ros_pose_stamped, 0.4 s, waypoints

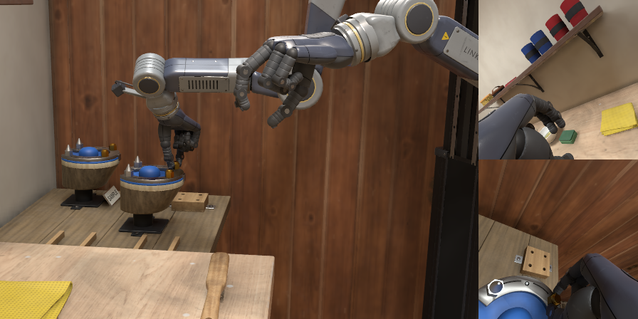R 370 -432 144, 0 0 -100, -78 -62 0, 6, tips 15 33 124, 15 63 126, 7 45 63, -10 43 56, -22 42 51. L 453 168 360, 49 -7 -87, -86 7 -50, 36, tips 15 -21 125, 24 -72 125, 6 -72 125, -10 -40 66, -21 -39 59. Base. Camera 847 976 501, -40 -89 -23, -91 41 2
right_pose: {position: {x: 0.3701, y: -0.4317, z: 0.1441}, orientation: {x: 0.901, y: -0.433, z: 0.000, w: 0.002}}
right_gripper: {position: 0.0061}
right_thumb: {thumb_x: 0.0151, thumb_y: 0.0330, thumb_z: 0.1238}
right_index: {index_x: 0.0151, index_y: 0.0630, index_z: 0.1258}
right_middle: {middle_x: 0.0065, middle_y: 0.0452, middle_z: 0.0626}
right_ring: {ring_x: -0.0102, ring_y: 0.0428, ring_z: 0.0557}
right_little: {little_x: -0.0221, little_y: 0.0421, little_z: 0.0507}
left_pose: {position: {x: 0.4535, y: 0.1684, z: 0.3604}, orientation: {x: -0.653, y: 0.712, z: -0.201, w: 0.163}}
left_gripper: {position: 0.0359}
left_thumb: {thumb_x: 0.0152, thumb_y: -0.0212, thumb_z: 0.1247}
left_index: {index_x: 0.0235, index_y: -0.0723, index_z: 0.1253}
left_middle: {middle_x: 0.0059, middle_y: -0.0720, middle_z: 0.1251}
left_ring: {ring_x: -0.0097, ring_y: -0.0403, ring_z: 0.0662}
left_little: {little_x: -0.0215, little_y: -0.0389, little_z: 0.0595}
base: {forward: 0.0000, left: 0.0000, turn_left: 0.000}

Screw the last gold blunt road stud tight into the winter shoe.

right_pose: {position: {x: 0.3694, y: -0.4309, z: 0.1448}, orientation: {x: 0.999, y: -0.032, z: -0.002, w: 0.000}}
right_gripper: {position: 0.0118}
right_thumb: {thumb_x: 0.0151, thumb_y: 0.0289, thumb_z: 0.1238}
right_index: {index_x: 0.0151, index_y: 0.0659, index_z: 0.1253}
right_middle: {middle_x: 0.0065, middle_y: 0.0447, middle_z: 0.0629}
right_ring: {ring_x: -0.0103, ring_y: 0.0431, ring_z: 0.0557}
right_little: {little_x: -0.0213, little_y: 0.0412, little_z: 0.0514}
left_pose: {position: {x: 0.4526, y: 0.1690, z: 0.3607}, orientation: {x: -0.653, y: 0.712, z: -0.202, w: 0.163}}
left_gripper: {position: 0.0356}
left_thumb: {thumb_x: 0.0153, thumb_y: -0.0212, thumb_z: 0.1248}
left_index: {index_x: 0.0236, index_y: -0.0722, index_z: 0.1253}
left_middle: {middle_x: 0.0059, middle_y: -0.0719, middle_z: 0.1252}
left_ring: {ring_x: -0.0098, ring_y: -0.0405, ring_z: 0.0655}
left_little: {little_x: -0.0213, little_y: -0.0388, little_z: 0.0595}
base: {forward: 0.0001, left: -0.0002, turn_left: 0.000}
